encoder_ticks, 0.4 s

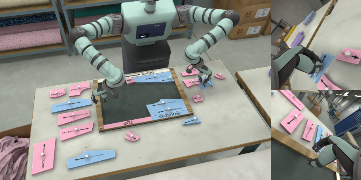R joints 119 73 -111 95 -134 122 -76, 550 -376 52, 0 1 -100, -25 -97 -1, 32, tips 13 17 105, 20 62 105, 6 61 106. L joints 122 59 -103 111 -140 121 -81, 536 210 63, -2 2 -100, -40 -92 -1, 6, tips 13 -28 105, 20 -48 105, 5 -46 106. Torso joints 125. Base. Camera 1296 -328 990, -64 12 -76, 20 98 -1
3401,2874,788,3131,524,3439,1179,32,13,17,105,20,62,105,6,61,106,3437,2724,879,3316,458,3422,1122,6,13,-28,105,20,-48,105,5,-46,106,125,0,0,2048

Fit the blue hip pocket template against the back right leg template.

3365,2932,773,2971,515,3337,1035,33,13,16,105,20,62,105,6,61,105,3439,2621,921,3271,436,3258,978,0,13,-32,103,19,-46,105,5,-45,104,122,0,0,2048
